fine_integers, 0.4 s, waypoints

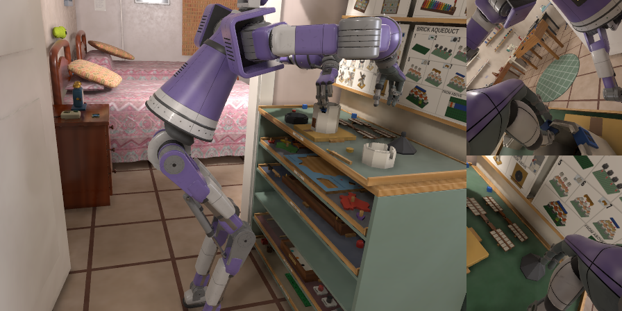R 510 -234 994, -4 -3 -100, 95 30 -5, 67, tips 15 6 124, 24 88 126, 6 88 125, -10 40 66. L 412 -29 939, 7 -25 -97, 72 69 -12, 15, tips 15 -31 124, 24 -61 125, 6 -61 125, -11 -43 55. Base. Camera -337 -1264 1235, 29 89 -35, 96 -29 5
50996,-23445,99382,-18487,-25148,743,6694,1503,611,12437,2381,8798,12563,631,8811,12531,-986,4031,6607,41203,-2893,93876,11434,27311,-3052,1526,1475,-3074,12447,2352,-6073,12536,592,-6128,12523,-1076,-4279,5531,0,0,0

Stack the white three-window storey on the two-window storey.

48454,-28304,94796,-24110,-20001,585,9600,1502,-1072,12344,2383,10302,12471,631,10407,12530,-984,4032,6555,43125,-1227,96871,7436,26637,-2633,2590,1479,-2609,12448,2352,-6684,12539,592,-6702,12526,-974,-4023,6344,-1,3,0
